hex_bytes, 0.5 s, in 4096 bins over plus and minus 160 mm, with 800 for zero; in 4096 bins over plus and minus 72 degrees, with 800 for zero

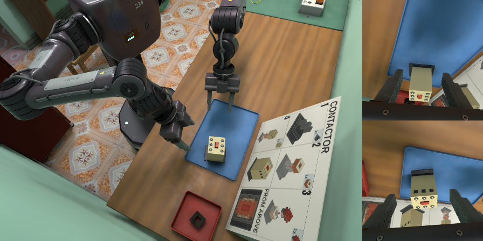R -24 626 303, 42 90 -6, 15 0 99, 83. L 86 651 420, -7 89 -46, 99 0 -15, 60. Base. Camera 775, -7 87 50, 100 8 0

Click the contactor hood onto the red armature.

done
